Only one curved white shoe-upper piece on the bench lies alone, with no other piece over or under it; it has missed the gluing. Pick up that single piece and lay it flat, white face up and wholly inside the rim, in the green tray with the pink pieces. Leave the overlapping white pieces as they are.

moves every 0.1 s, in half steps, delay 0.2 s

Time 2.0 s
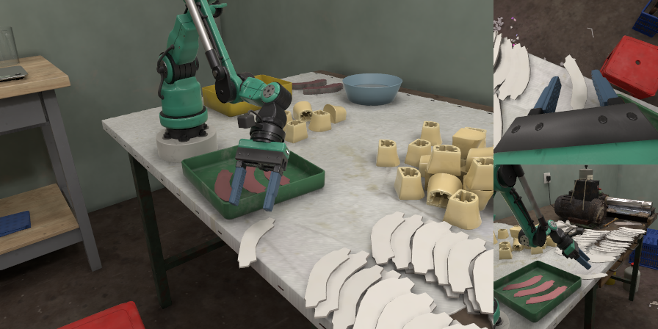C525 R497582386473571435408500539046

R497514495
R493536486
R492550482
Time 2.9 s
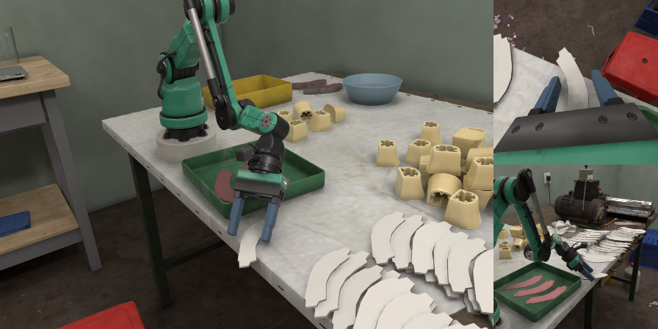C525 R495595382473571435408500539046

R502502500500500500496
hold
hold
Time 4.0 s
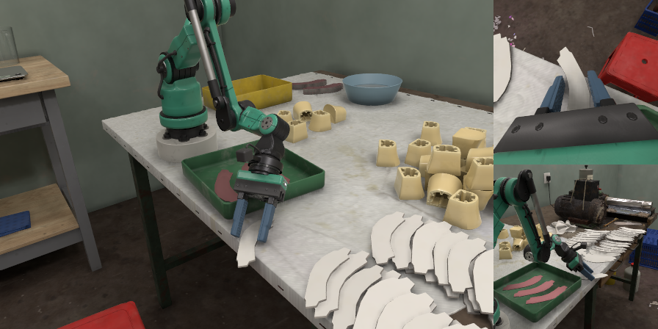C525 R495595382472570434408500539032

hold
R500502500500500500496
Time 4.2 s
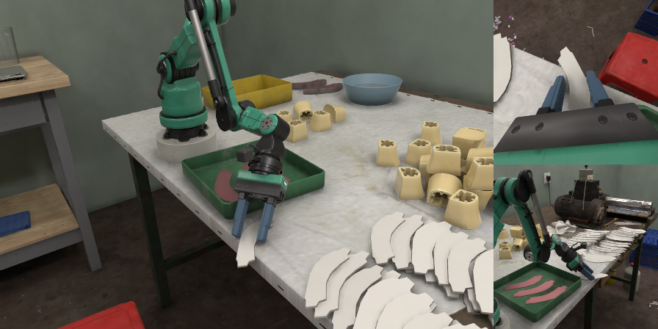C525 R495595382473570434408500538031

hold
hold
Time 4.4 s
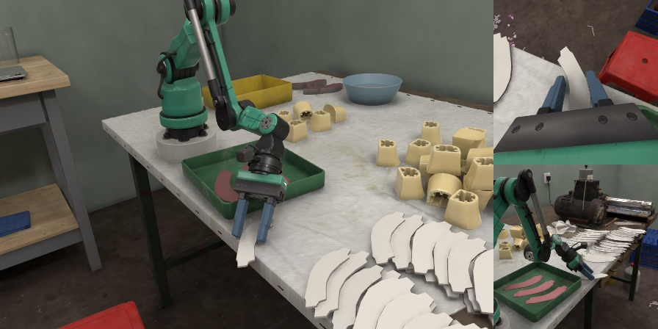C525 R495595382473570434408500538031

R500478500
R501454504
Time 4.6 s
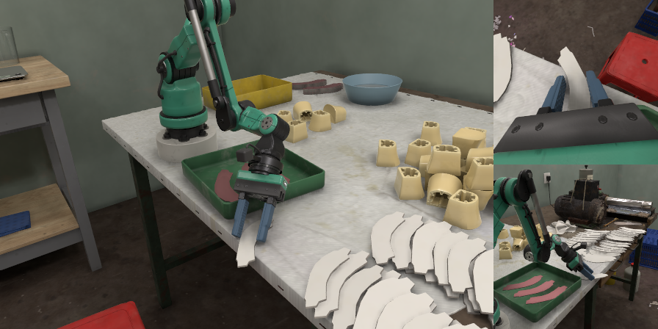C525 R495595382473570434408500538031

R503434519500504500500
R506428543500510500500
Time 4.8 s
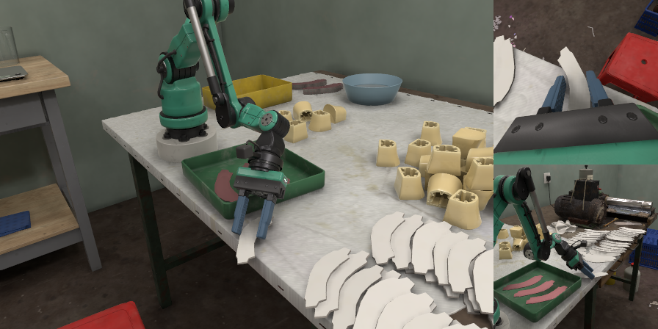C525 R495590383473571435408500538031

R508448568500520500500
R508474589500530500500
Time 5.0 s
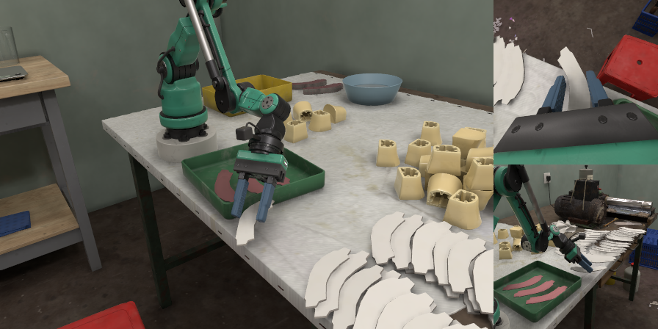C525 R496583387471571436409500541031

R508492597500534500500
R509500601500536500500
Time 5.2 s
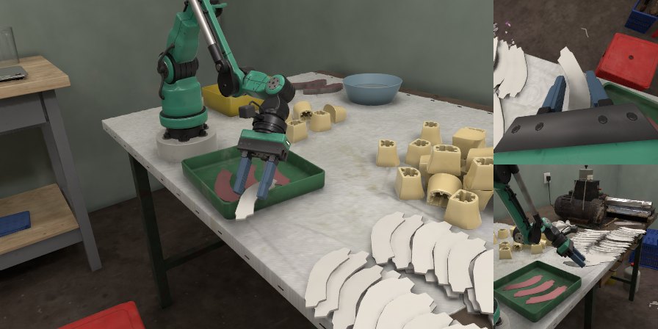C525 R497580396464571439414500550031

R509504603500536500500
R508510597502534500500
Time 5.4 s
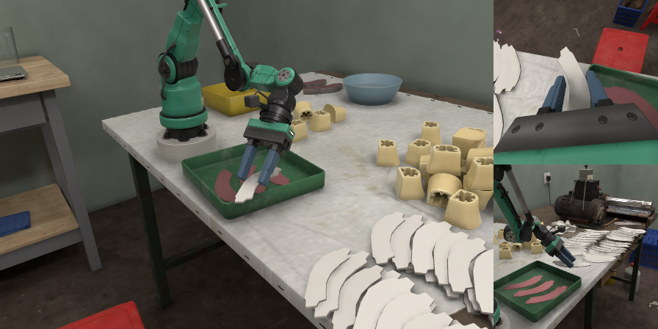C525 R498579406457570443421500561031

R507524576502524500500
R506534549500512500500
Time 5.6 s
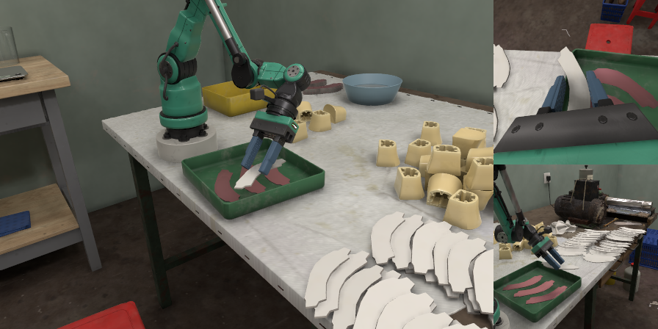C525 R499580416450570449429500570031

R502526525
R500510508
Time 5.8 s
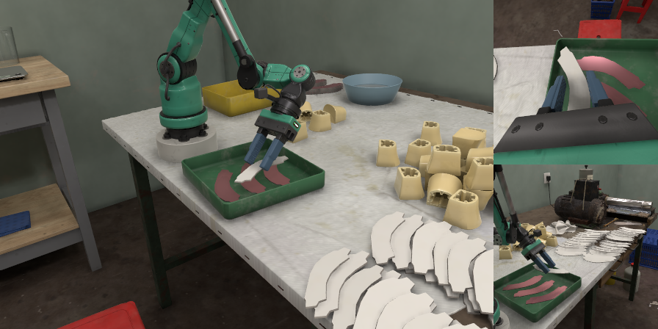C525 R500583422448570451432500573031

hold
hold
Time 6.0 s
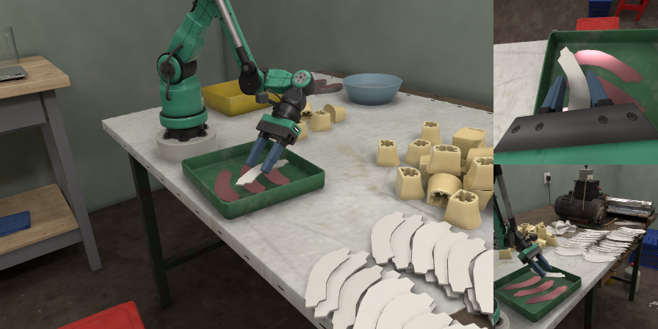C525 R500585423448570452432500574031

R500518498
R500534500
R500538500
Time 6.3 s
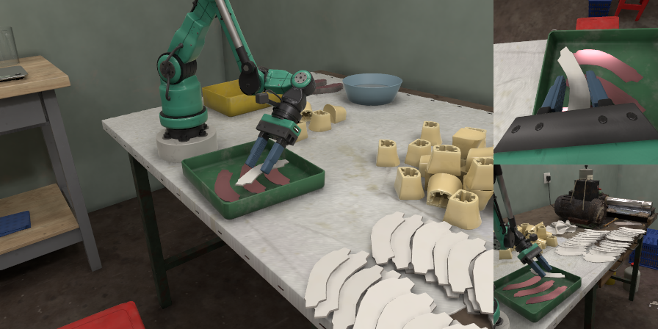C525 R500585423448570452432500574031

R500532500
R500522500
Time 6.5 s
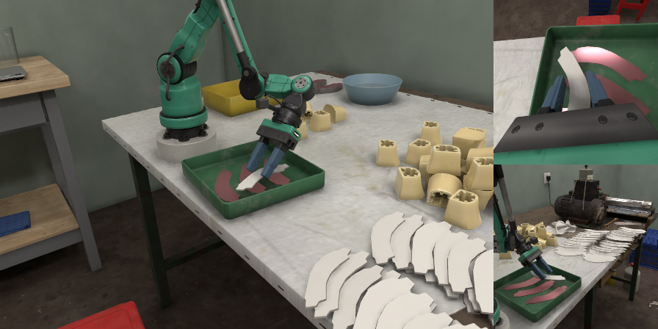C525 R500589423448570452432500574031

R502510500
R502504500
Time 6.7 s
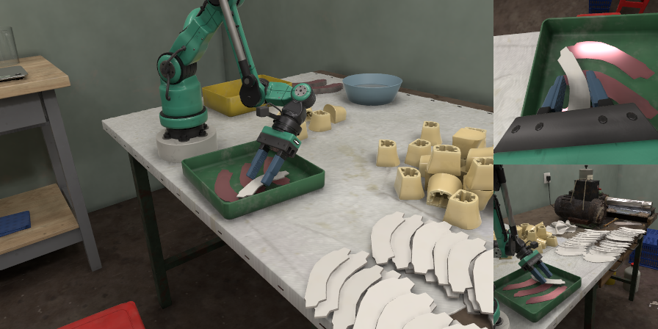C525 R500592423448570452432500574031

hold
hold
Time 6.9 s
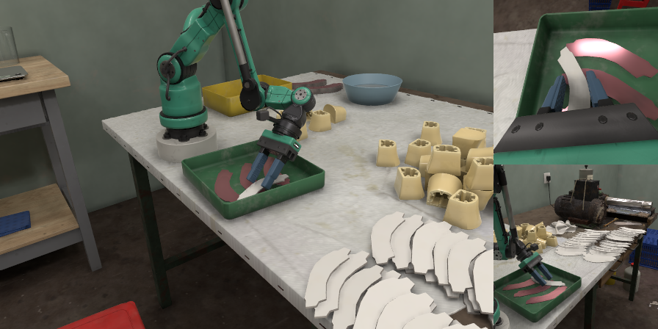C525 R500593423448570452432500574031

hold
R500500500500500500515
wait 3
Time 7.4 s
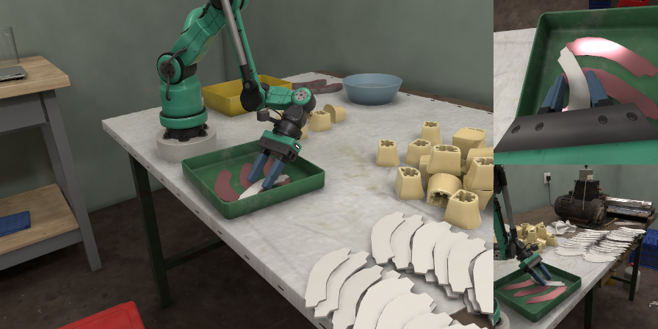C525 R500593423448570452432500574031

hold
hold
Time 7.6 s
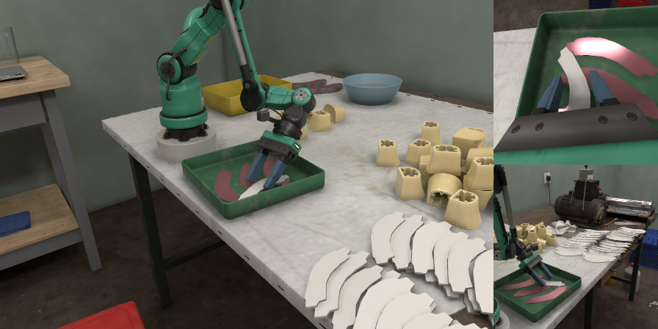C525 R500593423448570452432500574046

R500486500
R502462500
R507434506500500500530
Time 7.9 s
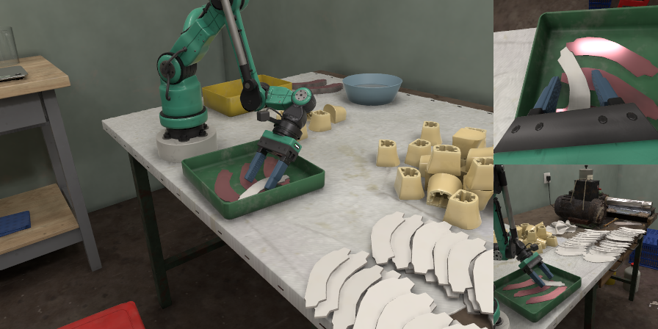C525 R500593423448570452432500574046

R515412514
R521410522
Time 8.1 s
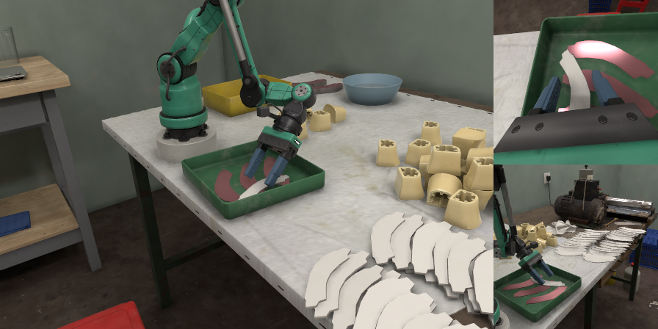C525 R500588423448570452432500574046

R525422525
R520448518500500500500
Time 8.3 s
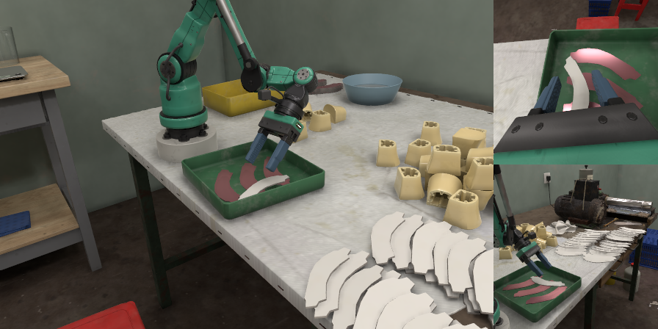C525 R502578425448571452432500574065

R510476509
hold
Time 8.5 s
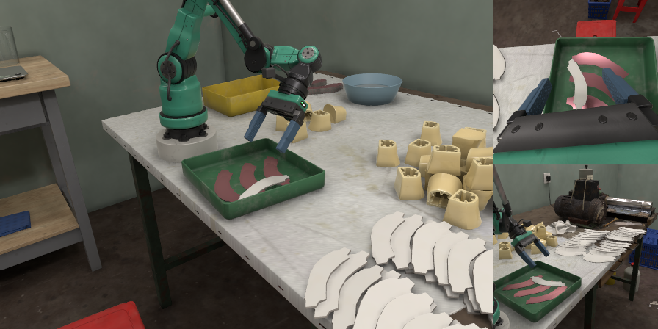C525 R505571428448571452432500574076

hold
hold
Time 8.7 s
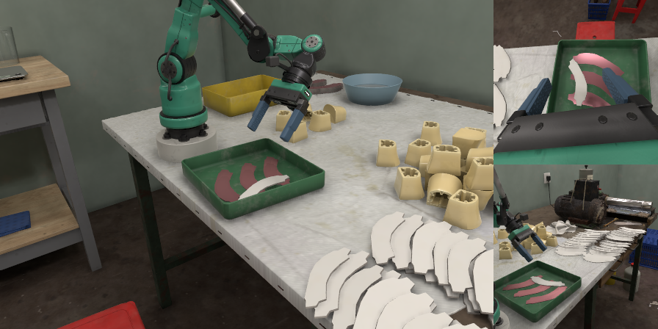C525 R505569428448571452432500574076

hold
hold
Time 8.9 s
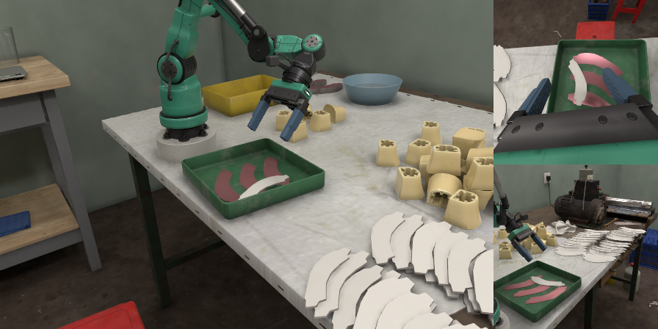C525 R505569428448571452432500574076

hold
hold
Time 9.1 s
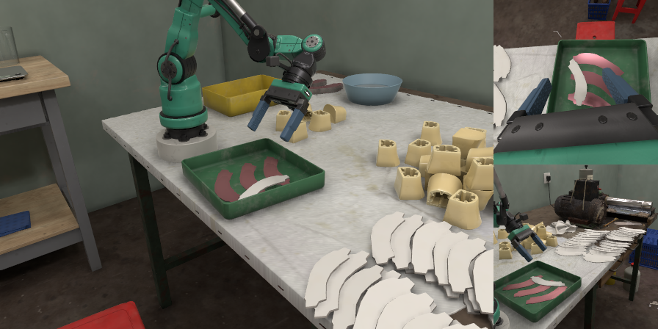C525 R505569428448571452432500574076

hold
hold
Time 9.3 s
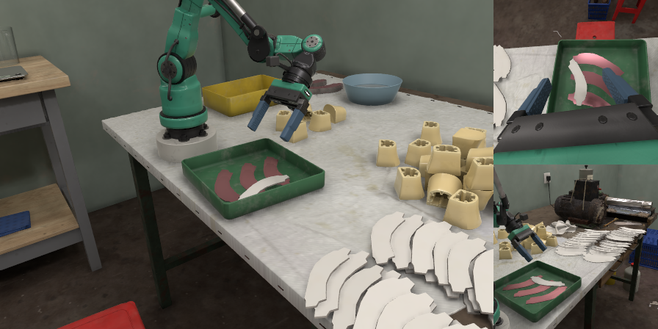C525 R505569428448571452432500574076

hold
hold
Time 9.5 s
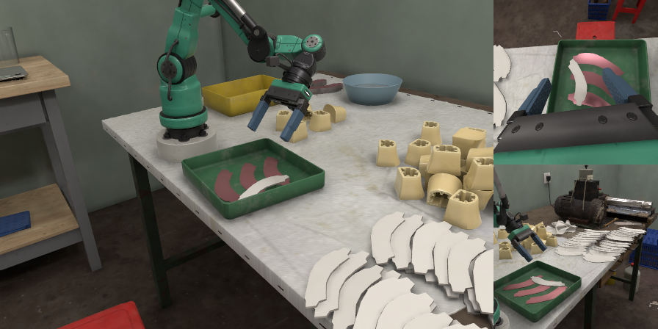C525 R505569428448571452432500574076

done
